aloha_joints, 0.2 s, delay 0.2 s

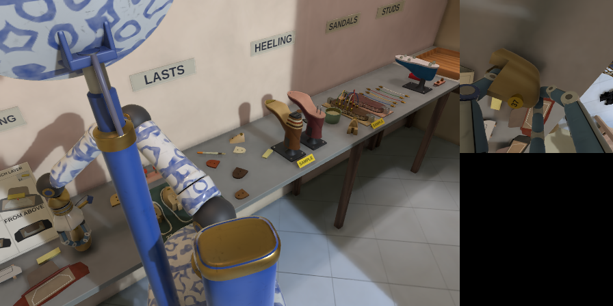R joints -28 52 45 94 -43 53 -106, 319 431 78, -1 0 -100, -96 -26 1, 42, tips 0 -68 146, 7 8 146, -5 7 145. Torso joints 536. Base. Camera -478 81 922, 78 -19 -59, -27 -96 -5
[-0.495, 0.911, 0.786, 1.637, -0.758, 0.932, -1.843, 0.29, 0.000, -0.068, 0.146, 0.007, 0.008, 0.146, -0.005, 0.007, 0.145, 0.536, 0.000, 0.000, 0.000]

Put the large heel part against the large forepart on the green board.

[-0.463, 0.829, 0.845, 1.618, -0.693, 1.025, -1.884, 0.31, 0.000, -0.042, 0.148, -0.021, -0.013, 0.120, 0.021, -0.013, 0.121, 0.536, 0.000, 0.000, 0.000]
